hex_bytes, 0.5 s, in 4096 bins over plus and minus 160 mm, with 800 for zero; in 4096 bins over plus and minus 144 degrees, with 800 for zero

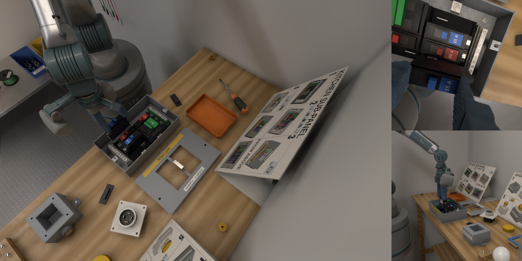R -284 577 311, -6 100 -7, -62 -9 -78, 56. Base. Camera 713, 0 89 45, 100 1 0

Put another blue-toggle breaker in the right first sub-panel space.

8047EC853800800800822800800800
